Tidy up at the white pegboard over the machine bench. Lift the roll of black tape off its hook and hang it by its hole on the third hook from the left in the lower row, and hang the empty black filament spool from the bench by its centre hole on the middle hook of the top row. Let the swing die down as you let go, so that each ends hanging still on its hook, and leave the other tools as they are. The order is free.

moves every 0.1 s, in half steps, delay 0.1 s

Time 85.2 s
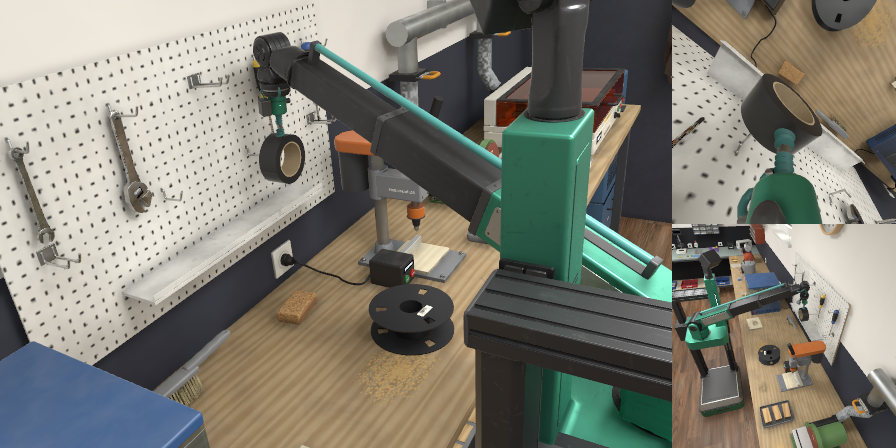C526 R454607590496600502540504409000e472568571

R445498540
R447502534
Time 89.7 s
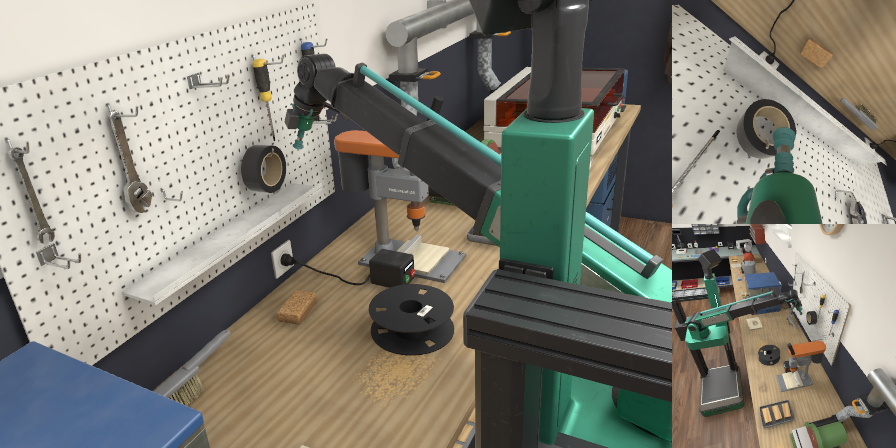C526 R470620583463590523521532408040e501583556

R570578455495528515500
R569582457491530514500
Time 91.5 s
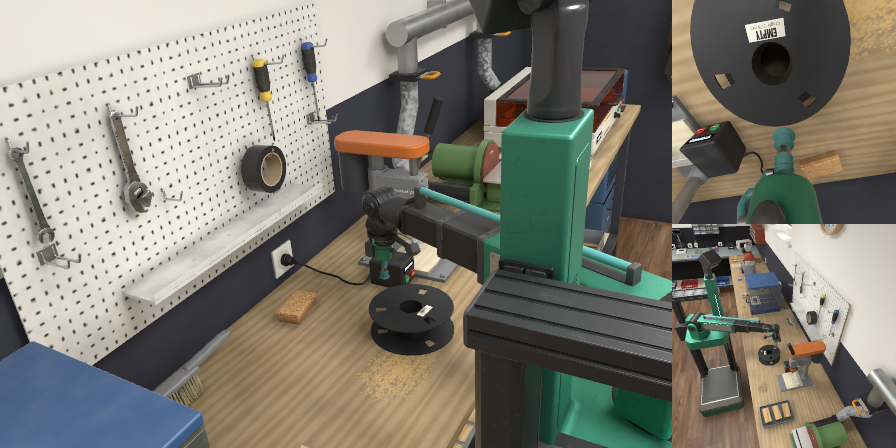C526 R510693559500600500444500417040e525644538

R501504498
R500500500
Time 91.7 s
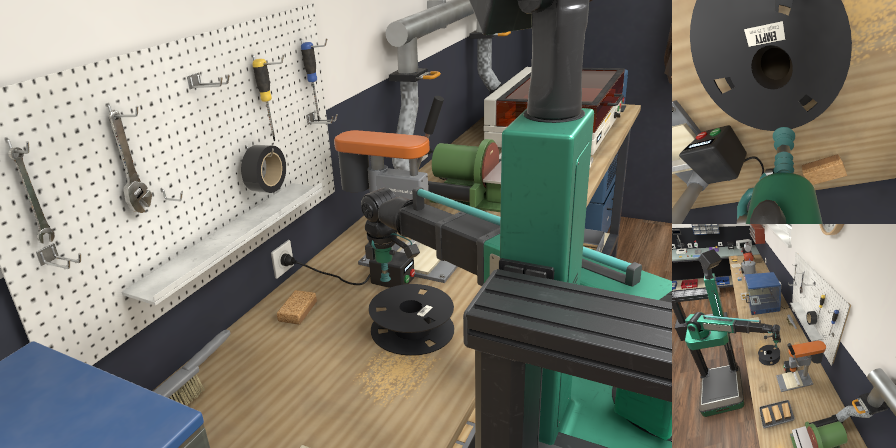C526 R510693559500600500444500417040e524645539

hold
R500502500
R500512500
R500526500
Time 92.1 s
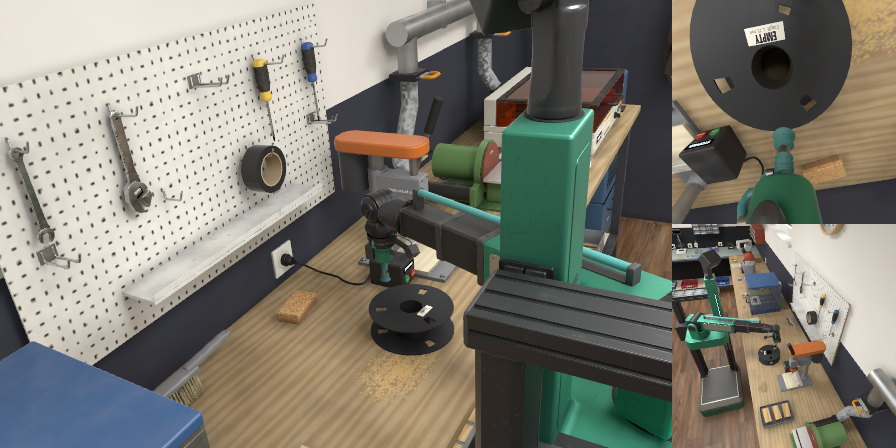C526 R510694559500600500444500417040e524646539

R500546500
R500560500500500500460
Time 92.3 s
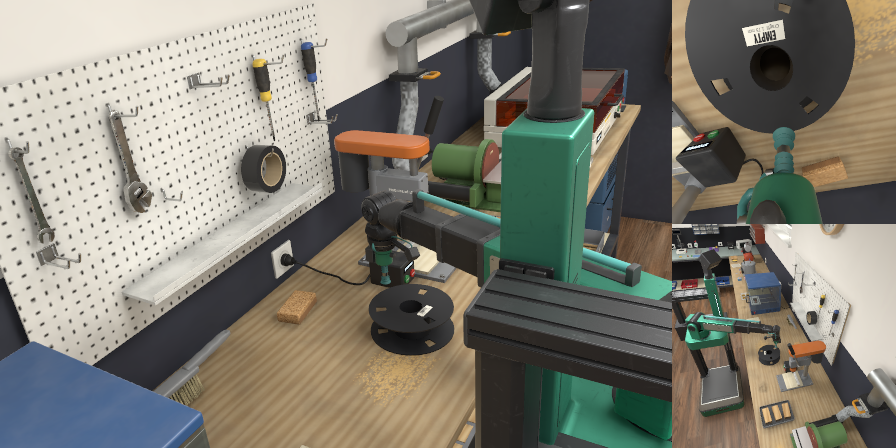C526 R510699559500600500444500417040e524649539

R500554500
R500540500
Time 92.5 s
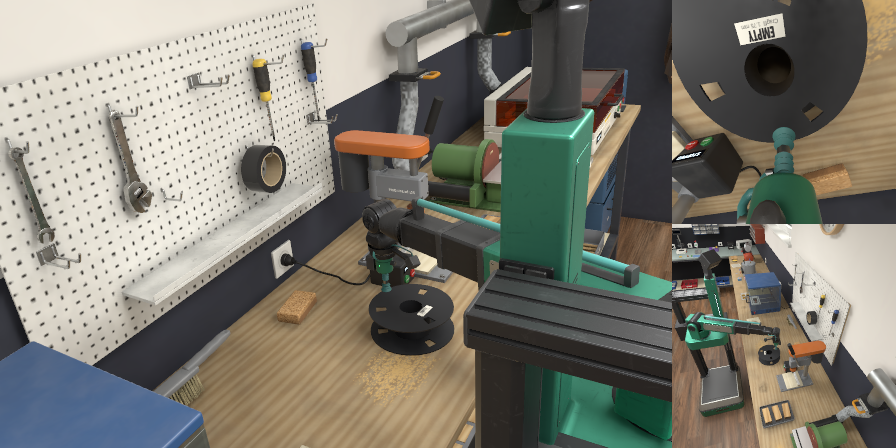C526 R510705559500600500444500417040e524654539

R500526500
R500518500
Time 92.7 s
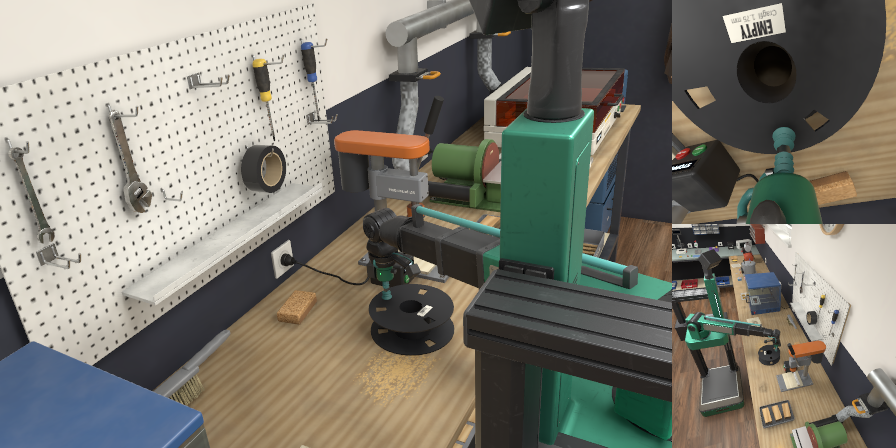C526 R510707559500600500444500417000e524657539

hold
R502506501
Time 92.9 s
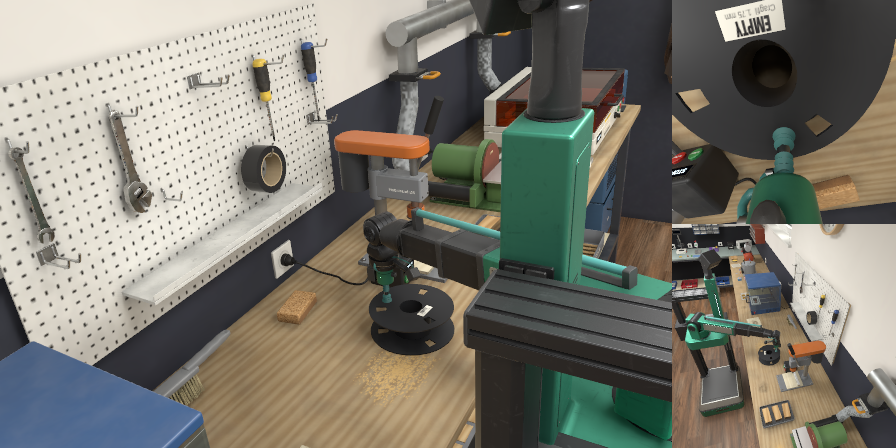C526 R510708559500600500444500417000e524658539

hold
hold
R500496500
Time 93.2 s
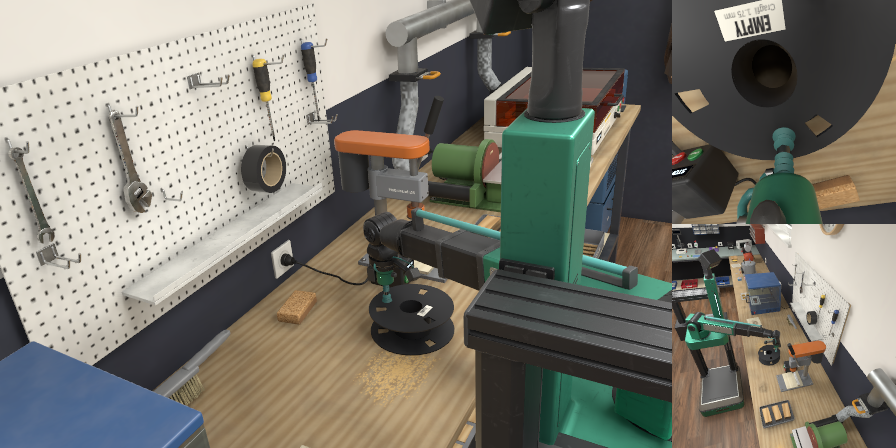C526 R510708559500600500444500417000e524658539

R500484500
R500462500
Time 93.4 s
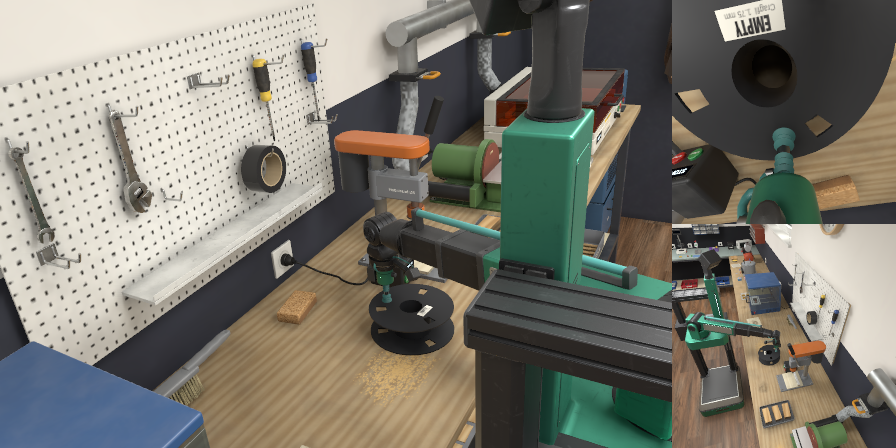C526 R509706559500600500444500417000e524657539

R498444499
R492434499
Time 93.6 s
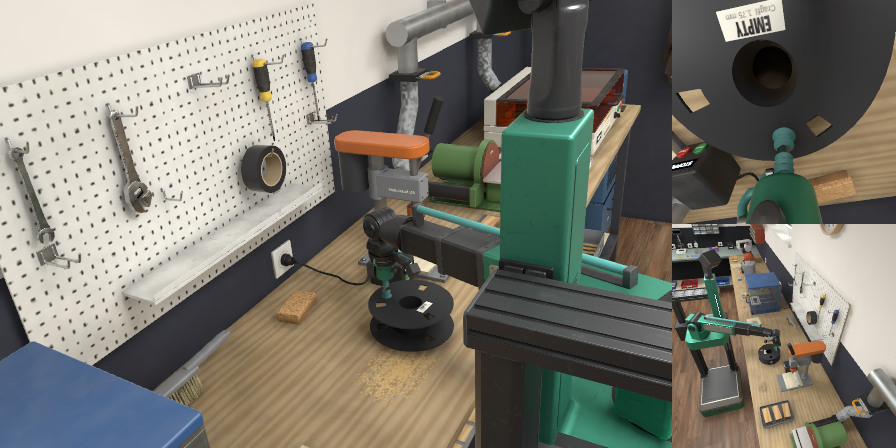C526 R509700559500600500444500417000e524652539

R488434498
R490446498
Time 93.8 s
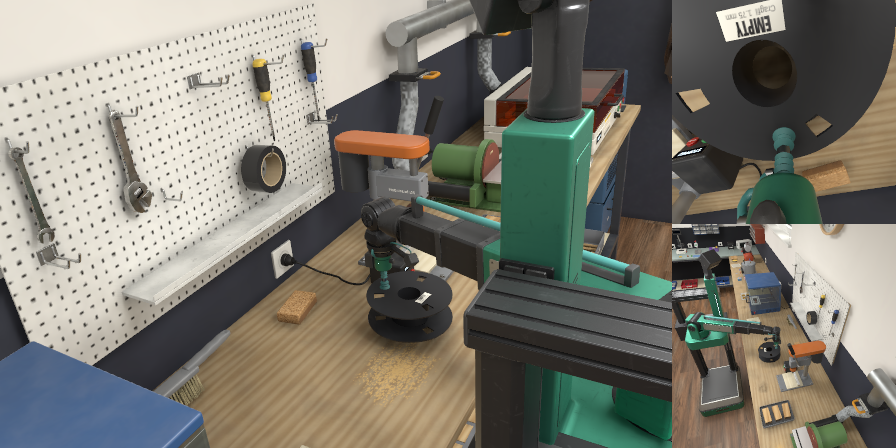C526 R508695559500600500444500417000e523647538

R494466500
R497484501
